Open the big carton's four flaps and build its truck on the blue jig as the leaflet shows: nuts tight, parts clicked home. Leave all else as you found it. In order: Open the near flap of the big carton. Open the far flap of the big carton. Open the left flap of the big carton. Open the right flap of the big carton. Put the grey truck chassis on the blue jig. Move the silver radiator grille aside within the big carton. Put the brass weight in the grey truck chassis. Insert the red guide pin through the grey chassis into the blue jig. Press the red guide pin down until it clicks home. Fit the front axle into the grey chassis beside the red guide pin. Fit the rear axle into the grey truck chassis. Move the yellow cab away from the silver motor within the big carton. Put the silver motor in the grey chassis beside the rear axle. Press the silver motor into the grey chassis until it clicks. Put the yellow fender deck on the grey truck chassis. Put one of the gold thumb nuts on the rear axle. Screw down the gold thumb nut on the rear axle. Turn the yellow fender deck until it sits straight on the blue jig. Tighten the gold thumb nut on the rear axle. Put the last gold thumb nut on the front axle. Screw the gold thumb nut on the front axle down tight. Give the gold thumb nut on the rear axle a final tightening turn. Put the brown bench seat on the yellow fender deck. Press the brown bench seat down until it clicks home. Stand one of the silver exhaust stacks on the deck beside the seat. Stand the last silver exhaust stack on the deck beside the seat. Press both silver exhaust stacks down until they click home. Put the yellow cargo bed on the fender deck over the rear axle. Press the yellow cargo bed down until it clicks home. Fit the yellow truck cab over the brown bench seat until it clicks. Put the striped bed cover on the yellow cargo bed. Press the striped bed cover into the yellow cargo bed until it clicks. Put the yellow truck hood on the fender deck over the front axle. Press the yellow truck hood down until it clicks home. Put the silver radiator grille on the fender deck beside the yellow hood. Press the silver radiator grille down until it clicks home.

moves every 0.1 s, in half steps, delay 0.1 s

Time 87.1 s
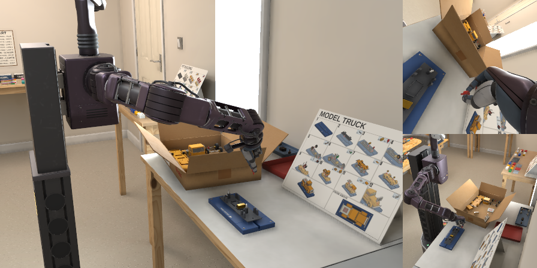C516 R540612538533594508479499598000t513533604i513553604m506538552r491536547l482535542e478547484

R486538397498456500500
R486540397498456500500
R486540407498458500500
R488542421498464500500e535516528
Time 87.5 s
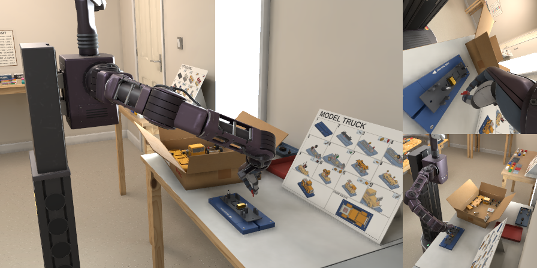C516 R537620517530594518450499586000t513533604i513553604m506538552r491536547l482535542e478550484

R494544452498476500500
R499540484
R498526500
R498510502
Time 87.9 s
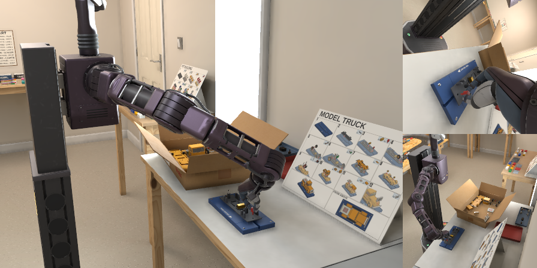C516 R536629508527594522438499579000t513533604i513553604m506538552r491536547l482535542e484554489

R498502502
R498500502
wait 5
R498498502
hold
hold
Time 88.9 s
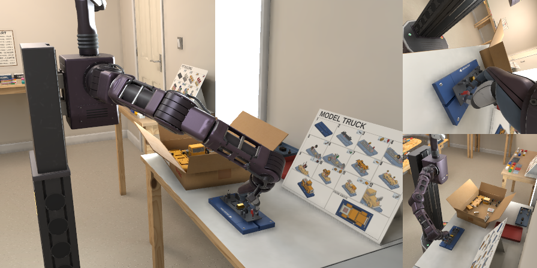C516 R536629508527594521438500579000t513533604i513553604m506538552r491536547l482535542e484554490

R498502502
R500504502498502500500
R500506502
R498506502
R498504502
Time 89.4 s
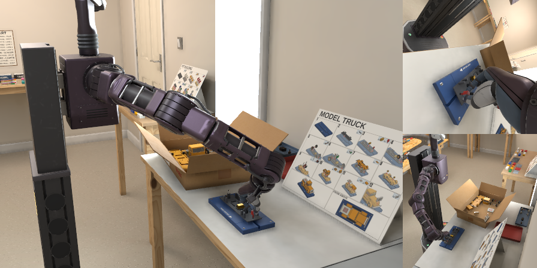C516 R536630508527594520439500579000t513533604i513553604m506538552r491536547l482535542e485555490

R498502502
hold
R498500502
hold
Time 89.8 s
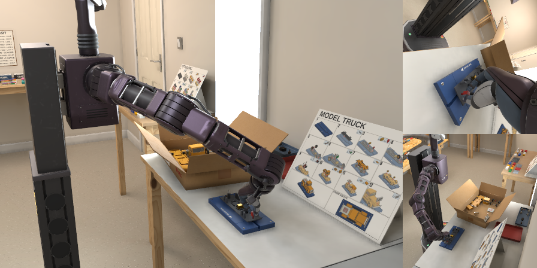C516 R536631508527594520439500579000t513533604i513553604m506538552r491536547l482535542e485555490

hold
hold
R498502500502498500500
R498506498
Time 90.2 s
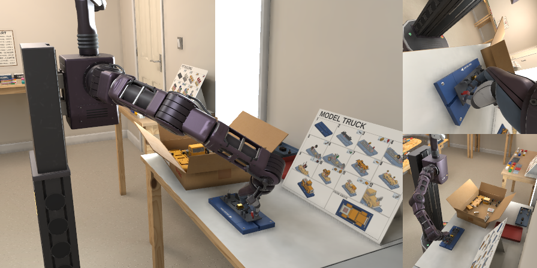C516 R536631508527594520439500579000t513533604i513553604m506538552r491536547l482535542e485555490

R498508500
R498506500
R498504500e498514500
R498502500
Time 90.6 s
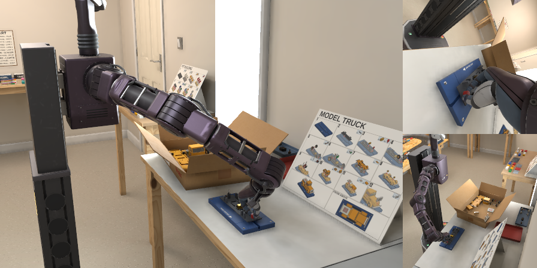C516 R536633508527594522438500579000t513533604i513553604m506538552r491536547l482535542e486556491

hold
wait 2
Rt500503499i500496499
Rt501500500i500499500
Rt500498500i500502500
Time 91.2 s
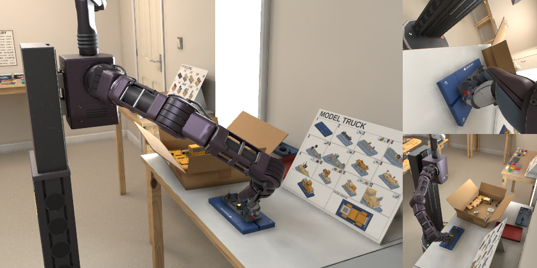C516 R536633508527594521438500579000t513533604i513553604m506538552r491536547l482535542e485558491

Rt500497500i500503500
Rt500498500
hold
Rt500495500i500499500m500499503r500500501l500499502
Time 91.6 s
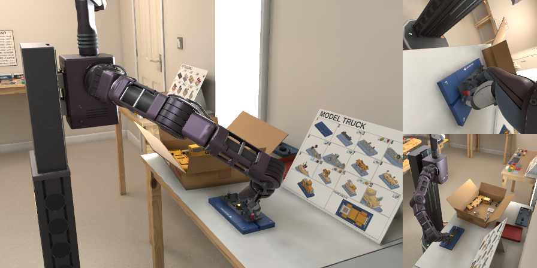C516 R536633508527594521438500579005t513530604i513556605m506538552r491536547l482535542e485558491

Rt500494500m500499505r501497503l500499503
Ri500499501r500498505l501498505
R498498502m499500505r500499503l500499503
R498490502t500498501m499500502r500500502
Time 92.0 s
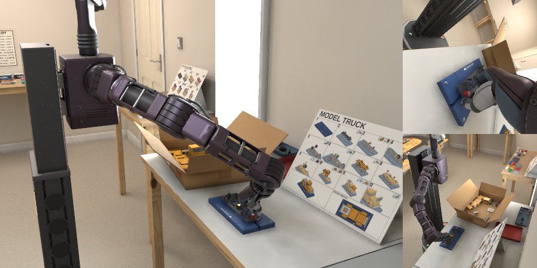C516 R536633508527594521438500579009t513525604i513555605m506537557r492534551l482534546e485558491

R498476502m500500502r500500502l500500501
R498474502m500500502
R498482502l501500501
Rm500500502r500500502l500500501
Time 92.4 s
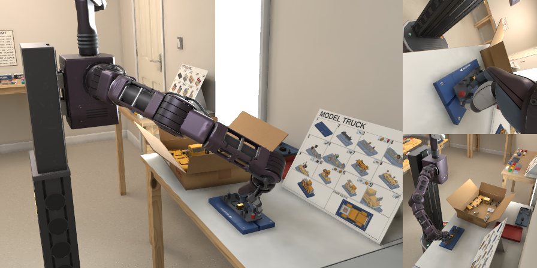C516 R536630508527594521438500579011t513523605i513555606m505537560r492534553l482533548e484556490

Rm500500502l500500501
Rr500500502l500500501
hold
Rm500500501l501500501
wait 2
R497474505498502502500t500489500i499511500
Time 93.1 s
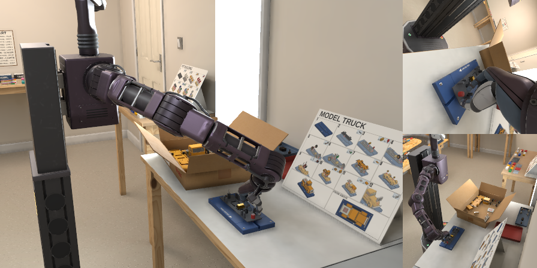C516 R536629508527594521438500579010t513523605i513555606m505537562r492534555l482533549e484555489

R495452509497506507500t500482500i499518500
R493456517492512514500i500517500
R492474524489516520500
R491488528488518524500
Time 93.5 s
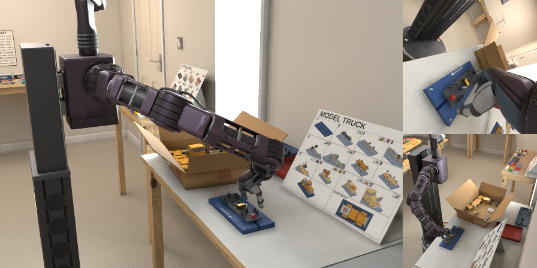C516 R535622510521596516443499582034t512507605i512572606m505537562r492534555l482533550e482552487

R491496528488520526500
R491504528490520526500
R493514528490518524500
R493530519493514517500
